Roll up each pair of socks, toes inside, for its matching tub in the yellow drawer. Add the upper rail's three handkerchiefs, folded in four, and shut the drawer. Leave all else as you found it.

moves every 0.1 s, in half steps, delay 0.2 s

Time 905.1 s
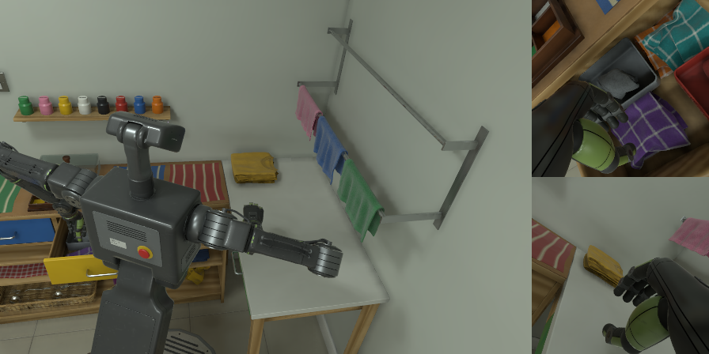C537 R504765532497582557496443582039t515520624i521574625m504574625r487575621l473576609e561710438 L337805533506595468518468407028t515475624i521432625m504431625r487431622l473429609e303687502

L500528527509500501500
L500528525509500503500
L502530525509500503500
L502532520509500501500
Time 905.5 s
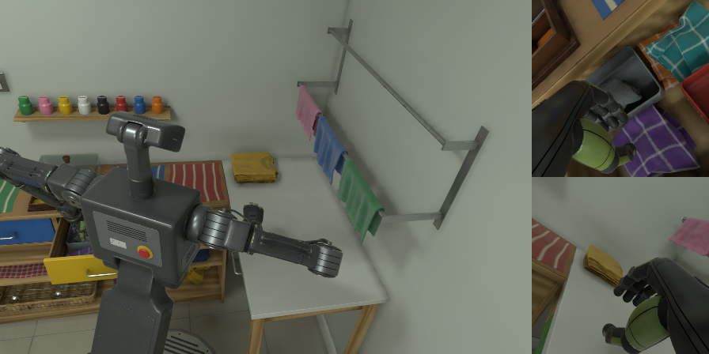C537 R504765532497582557496443582039t515520624i521574625m504574625r487575621l473576609e561710438 L337811540505597475518474405028t515475624i521432625m504431625r487431622l473429609e303695503

L500532519507500502500
L499530515507500502500
L500528513
L501522508504500501500
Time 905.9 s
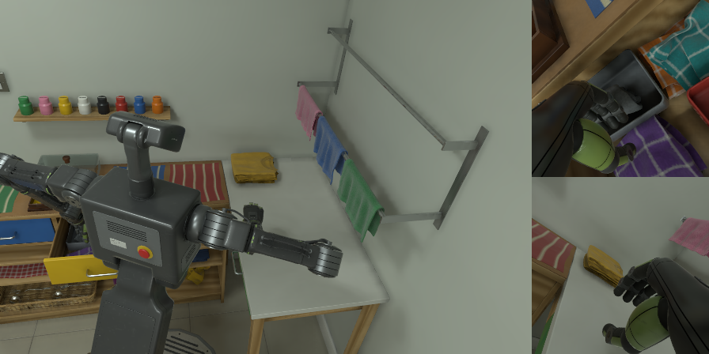C537 R504765532497582557496443582039t515520624i521574625m504574625r487575621l473576609e561710438 L337818545504598481519480404028t515475624i521432625m504431625r487431622l473429609e304702505

L500514506
L499506503
hold
hold
